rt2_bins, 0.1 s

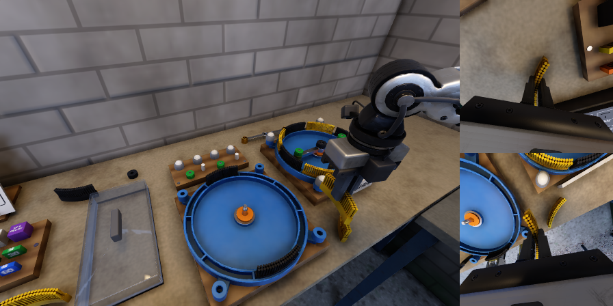R 327 -284 143, 1 -1 -100, -3 -100 1, 8. L 298 712 37, 0 0 -100, -35 -94 0, 8. Base. Camera 124 -17 445, 76 -16 -63, -20 -98 0

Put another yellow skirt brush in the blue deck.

0 125 143 128 128 129 101 254 128 128 128 128 128 128 255 128 128 128
